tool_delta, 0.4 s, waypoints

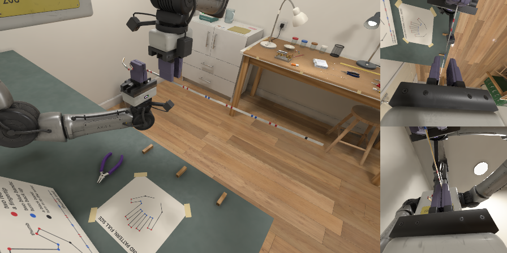R -119 265 552, 0 -100 0, 59 0 81, 0. L -27 243 485, 0 100 0, 58 0 81, 18. Camera 632, 6 65 76, 100 -9 0

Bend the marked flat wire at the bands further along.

R500501500501499500499 L499500519499501501482
